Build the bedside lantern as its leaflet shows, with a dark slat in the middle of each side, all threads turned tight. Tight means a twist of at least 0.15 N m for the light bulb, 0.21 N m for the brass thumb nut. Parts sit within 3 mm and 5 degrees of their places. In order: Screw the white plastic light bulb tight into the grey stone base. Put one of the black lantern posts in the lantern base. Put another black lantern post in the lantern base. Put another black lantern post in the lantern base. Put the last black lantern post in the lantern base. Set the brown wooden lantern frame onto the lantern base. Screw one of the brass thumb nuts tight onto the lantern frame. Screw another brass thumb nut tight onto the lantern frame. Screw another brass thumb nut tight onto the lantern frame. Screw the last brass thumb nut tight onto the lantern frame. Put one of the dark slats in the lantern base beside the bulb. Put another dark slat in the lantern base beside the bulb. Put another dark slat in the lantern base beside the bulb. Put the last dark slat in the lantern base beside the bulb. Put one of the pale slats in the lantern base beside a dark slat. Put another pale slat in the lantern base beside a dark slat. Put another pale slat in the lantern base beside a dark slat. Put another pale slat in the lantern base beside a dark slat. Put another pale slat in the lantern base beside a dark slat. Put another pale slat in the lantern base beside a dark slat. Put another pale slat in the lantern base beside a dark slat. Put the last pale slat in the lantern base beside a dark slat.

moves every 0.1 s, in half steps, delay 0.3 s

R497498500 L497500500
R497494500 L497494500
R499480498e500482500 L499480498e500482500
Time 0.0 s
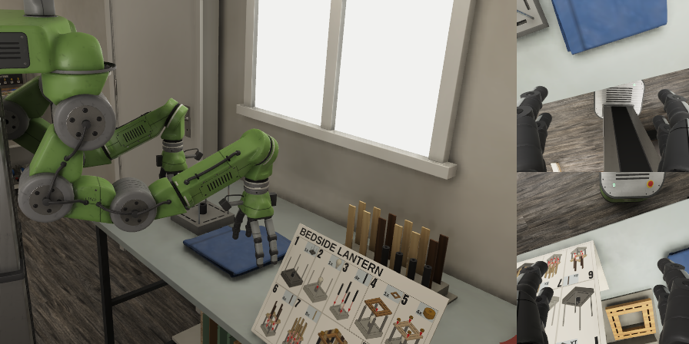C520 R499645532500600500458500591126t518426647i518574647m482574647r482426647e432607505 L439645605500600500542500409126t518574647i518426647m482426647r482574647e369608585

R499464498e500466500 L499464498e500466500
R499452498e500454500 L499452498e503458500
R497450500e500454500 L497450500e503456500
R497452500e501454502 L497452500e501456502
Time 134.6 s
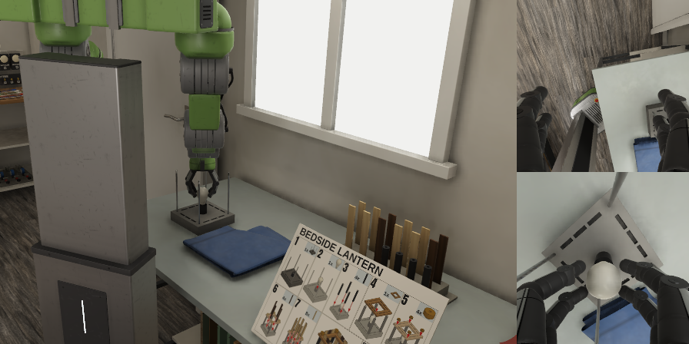C520 R452673684500600500595500530038t519473646i518527646m482527646r482473646e461601607 L353618699501600500587500549126t518574647i518426647m482426647r482574647e366581628

R500498497500492500500t500504499i500492498m500492498r500507498
R502498499500504500500t500509497i500485495m500485495r500514495
R500498497500544500500t500512495i500480493m500481493r500519493
R500498497500586500500t500510496i500483494m500483494r500517494
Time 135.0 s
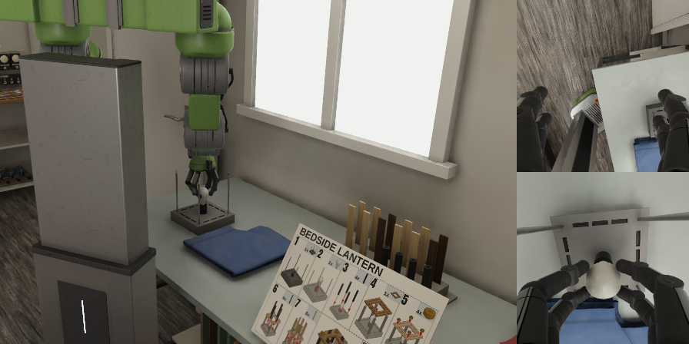C520 R452673684500600500576500565031t519477646i518524647m482523646r482477646e461600607 L353618699501600500587500549126t518574647i518426647m482426647r482574647e366581628

R500498497501606502500t500509497i500485495m500484495r500515495
R500498497503608500500t500508498m500485495
R500498497500608500500
R500498497500610500500i500486495m500486495r500514496
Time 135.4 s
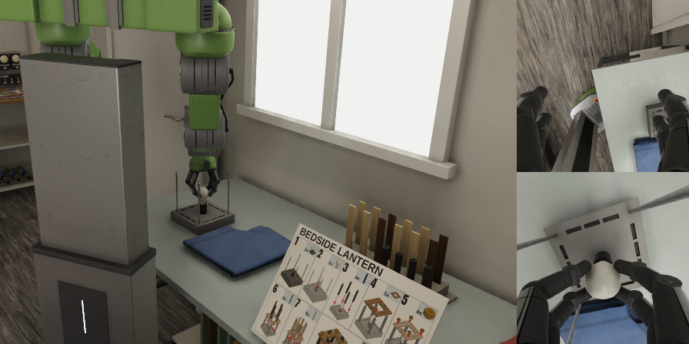C520 R452673684500600500592500538025t519480645i518521646m482521645r482479645e461601607 L353618699501600500587500549126t518574647i518426647m482426647r482574647e366581628

R500498497500610500500t499507498m500487496r500513496
R500498497500610500500t499506498i500488496m500488496r500512497
R500498497500610500500
R500498497500610500500t500506498i500489496m500489496r500511496
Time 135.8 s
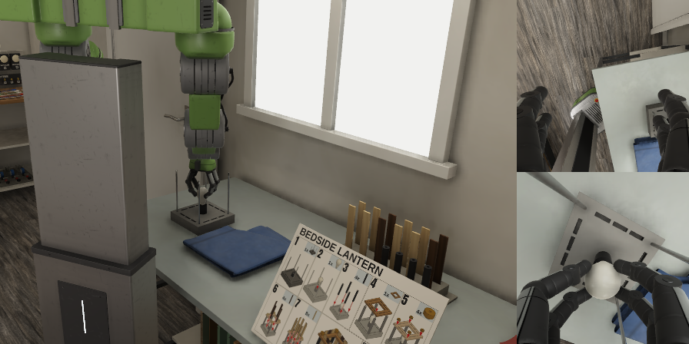C520 R452673684500600500591500459025t519480645i518521646m482521646r482479645e461603607 L353618699501600500587500549126t518574647i518426647m482426647r482574647e366581628

R500498497500608500500m500489497r500511497
R500498497500610500500t500505499i500490497m500490497
R500498497500610500500r500510497
R500498497500610500500
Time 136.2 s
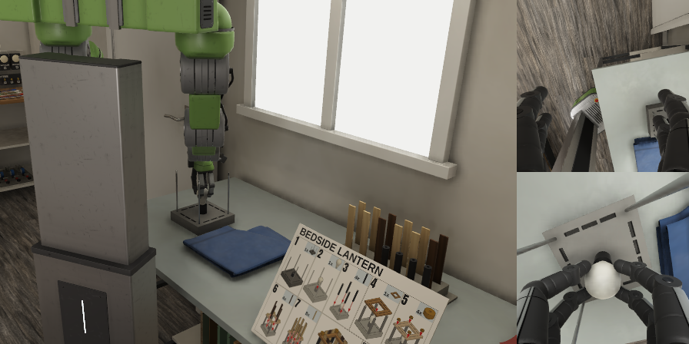C520 R452673684500600500531500405026t519479646i518521646m482521646r482479646e461604607 L353618699501600500587500549126t518574647i518426647m482426647r482574647e366581628

R500500497500608500500i500491497m500491497
R500500497501608502500t499504498r500509497
R500498497501610502500i500492498m500492498
R500498497498610501500r500508498
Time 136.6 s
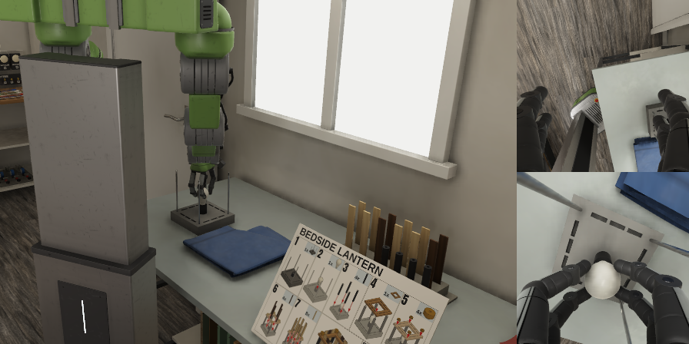C520 R452673684500600500443500418026t519479646i518521646m482521646r482479646e461606607 L353618699501600500587500549126t518574647i518426647m482426647r482574647e366581628

R502500499498610501500t500506498i500491497m500490497r500511497
R502500499500610500500t500507498i500489496m500488496r500513496
R500498497500608500500i500488496
R500498497501610502500
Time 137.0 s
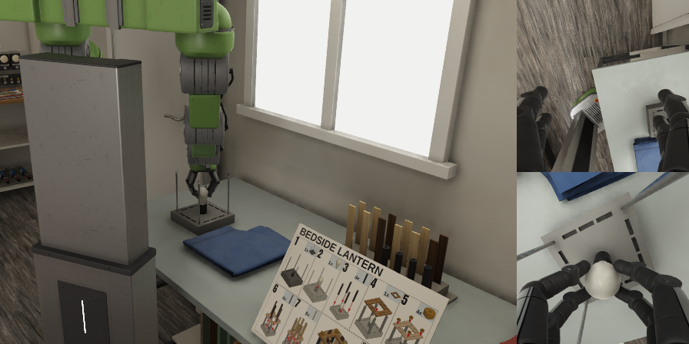C520 R452673684500600500403500476027t518478646i518521646m482521646r482478646e461607607 L353618699501600500587500549126t518574647i518426647m482426647r482574647e366581628

R500498497501610502500i500489496
R502498496500608500500
R502498496498608501500
R500498497501610502500
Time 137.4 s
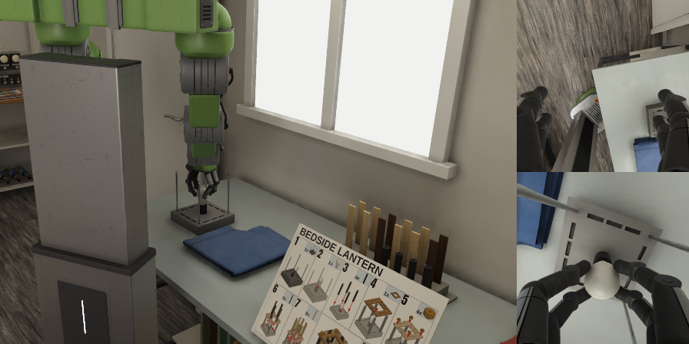C520 R452674684500600500416500555026t519479645i518520646m482520646r482479646e461607607 L353618699501600500587500549126t518574647i518426647m482426647r482574647e366581628

R500500497501610502500
R500498497501602502500
R500498497500564500500
hold
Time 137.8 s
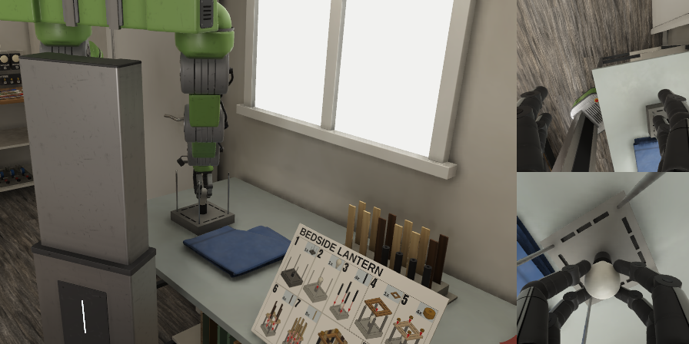C520 R452674684500600500483500599026t519479645i518520646m482520646r482479646e461608607 L353618699501600500587500549126t518574647i518426647m482426647r482574647e366581628

Rt500504499i500492497m500491497r500510497
R500498497501500502500t500503499i500494498m500494498r500507498
Rt500504499i500493498m500492498r500509497
Rt499505498i500490497m500490496r500511496
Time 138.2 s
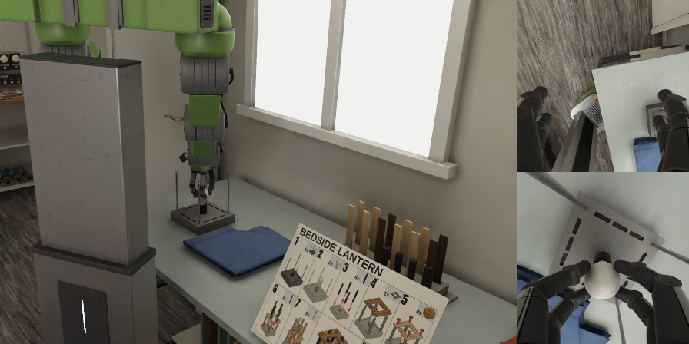C520 R452674684500600500532500595026t519479645i518520646m482521646r482479646e461608607 L353618699501600500587500549126t518574647i518426647m482426647r482574647e366581628

Rt500505498i500492497m500491497r500509497
R500498497500498500500t500501499i500497499m500497499r500503499
Rt500499500i500501500m500501500r500499500
R500498497500502500500t500498500i500501500m500502500r500498500
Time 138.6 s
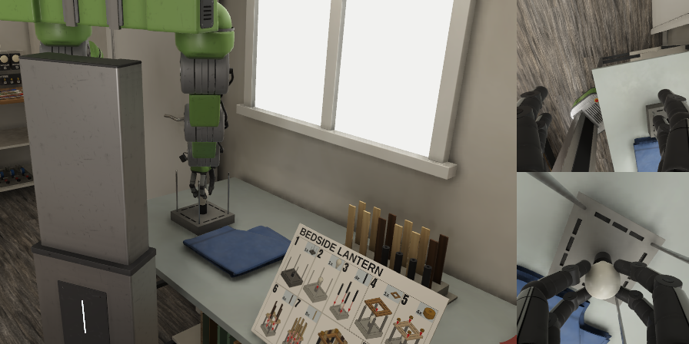C520 R452674684500600500532500595026t519479645i518521646m482521646r482479645e461608607 L353618699501600500587500549126t518574647i518426647m482426647r482574647e366581628

R500498497500504500500t500498500i500502500m500502500r500498500
R500498497500500500500t500497500i500503500m500502500r500497500
R500498497500488500500i500503500m500503500
R500498497500454500500r500498500
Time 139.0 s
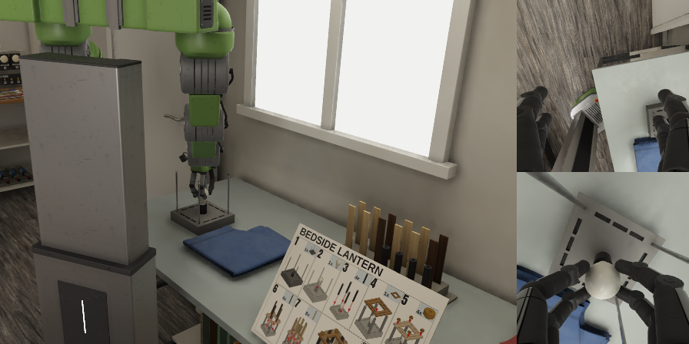C520 R452674684500600500532500595029t519477645i518522646m482523646r482477646e461608607 L353618699501600500587500549126t518574647i518426647m482426647r482574647e366581628

R502500496500420500500
R503500497501402502500t500499500i500502500m500502500r500499500
R503498497501400502500t500498501r500498501
R503498497502400499500m500501501
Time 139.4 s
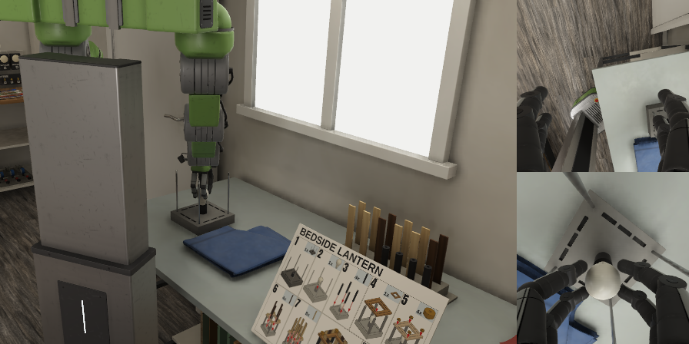C520 R452674684500600500509500600035t519475645i518525646m482526646r482474646e461608607 L353618699501600500587500549126t518574647i518426647m482426647r482574647e366581628

R502500496502400499500i500501501m500501501
R500498497500400500500
R500496497500400500500t499499500
R500498497500400500500
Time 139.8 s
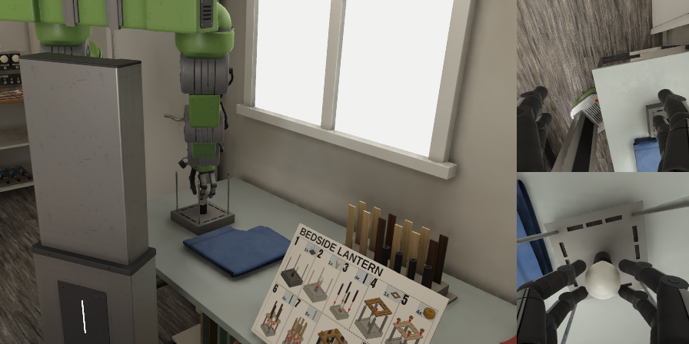C520 R452674684500600500439500579038t519473646i518527646m482527646r482473646e461608607 L353618699501600500587500549126t518574647i518426647m482426647r482574647e366581628

R500500497500400500500
R502500496500400500500
R502498499502400499500
R502498499502402499500
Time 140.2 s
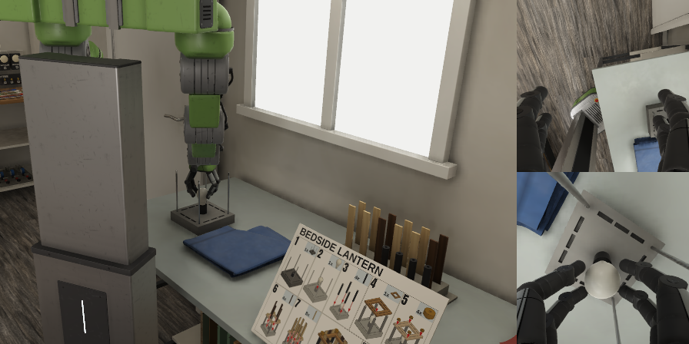C520 R452674684500600500401500516040t518472646i518528647m482528647r482472647e461607607 L353618699501600500587500549126t518574647i518426647m482426647r482574647e366581628

R500498497500402500500
R500498497500400500500
R502498496500400500500t500502500i500497500m500497500r500503500
R503498497500400500500t500504500i500494500m500494500r500505500
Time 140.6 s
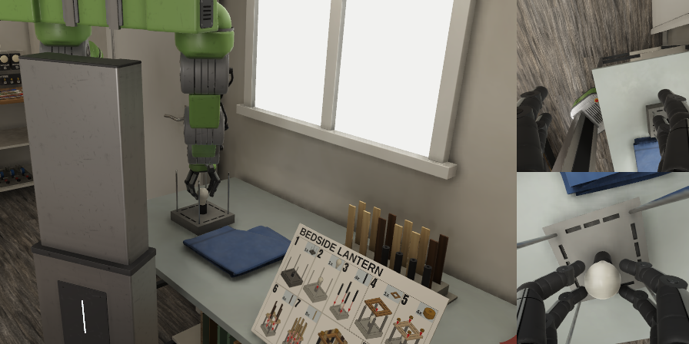C520 R452674684500600500417500444040t518472646i518528647m482528647r482472647e461606607 L353618699501600500587500549126t518574647i518426647m482426647r482574647e366581628

R502498496500406500500r500505500
R500498497502440499500t500504501m500496500r500504500
R500498497502476499500t500501500i500497499m500497499
R502498499500492500500t500505498i500490497m500491497r500509497
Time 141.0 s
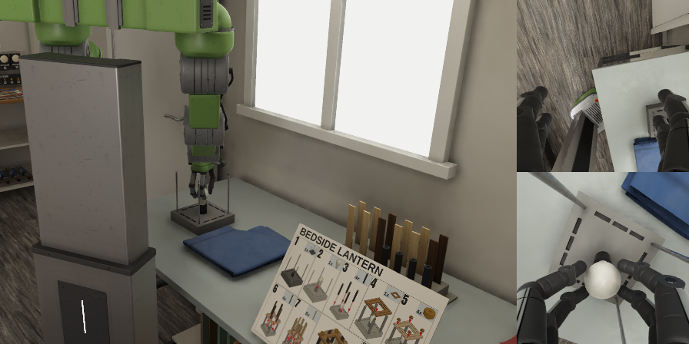C520 R452674684500600500477500403034t518474646i518524647m482525647r482475647e461605607 L353618699501600500587500549126t518574647i518426647m482426647r482574647e366581628

R502498499500502500500t500509497i500484495m500485495r500515495
R502498499501538502500i500486495m500488496r500513495
R502498499501576502500t500505498i500490496m500492497r500509497
R502496499500594500500t500504499i500491497m500493498r500508498
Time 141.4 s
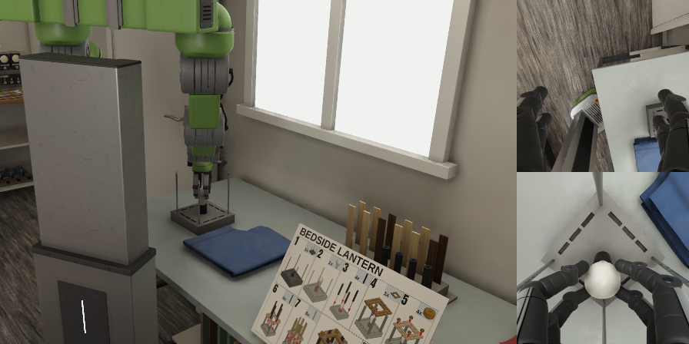C520 R452674684500600500497500400029t518477646i518522647m482521646r482478646e461605607 L353618699501600500587500549126t518574647i518426647m482426647r482574647e366581628

R500496497500596500500i500490497m500492498
R500498497500596500500t500506498i500488496m500489497r500511497
R502498499500598500500t500508498i500486496m500488496r500513496
R503498497500596500500i500487496r500512496
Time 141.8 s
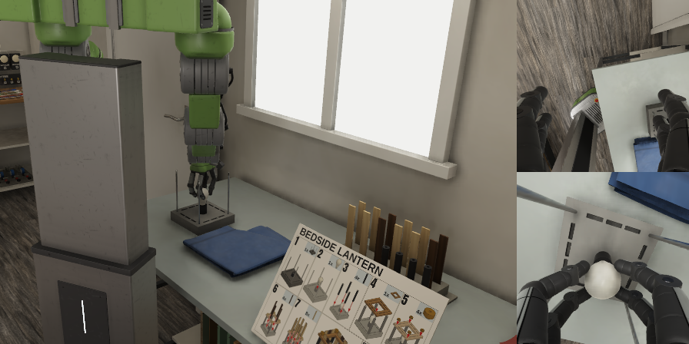C520 R452674684500600500445500417028t518478646i518521646m482521646r482479646e461606607 L353618699501600500587500549126t518574647i518426647m482426647r482574647e366581628

R502496496501596502500t500507498m500490497
R502498496501596502500t500506498i500488496r500511496
R502498496500592500500t500507497i500486495m500488496r500513495
R502496496500574500500t500511496i500482493m500484494r500517494
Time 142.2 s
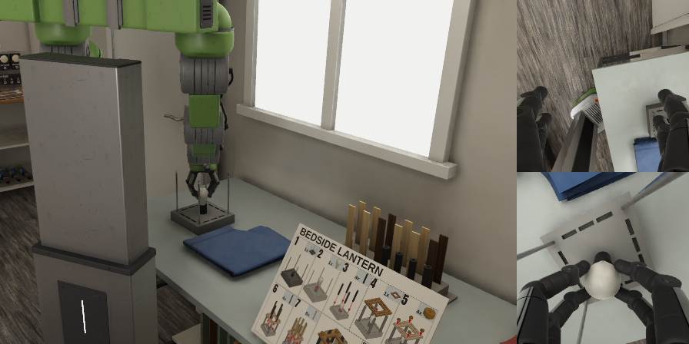C520 R452674684500600500401500483027t518478646i518521646m482520646r482479646e461607607 L353618699501600500587500549126t518574647i518426647m482426647r482574647e366581628

R500496497500554500500i500481493m500483494
R500496497498542501500r500518494
R502496496501540502500t500508497i500484495m500486495r500515495
R502496496501540502500t500507498i500487496m500489496r500513496
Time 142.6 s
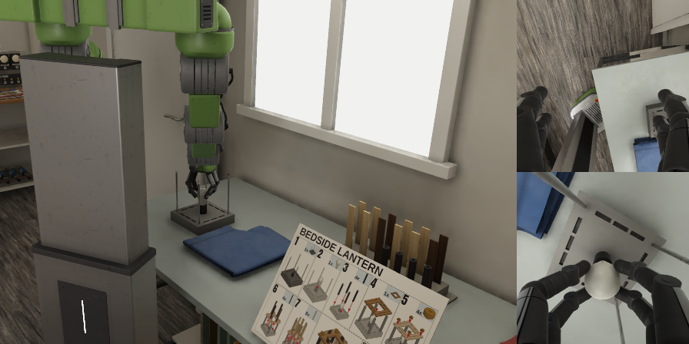C520 R452674684500600500406500535026t519479645i518521646m482520646r482479646e461607607 L353618699501600500587500549126t518574647i518426647m482426647r482574647e366581628

R502496496500540500500t500509497i500485494m500486495r500515494
R500496497500540500500t500510497i500482494m500484495r500517494
R500496497500542500500i500481493m500483494
R499496496500542500500t499511496
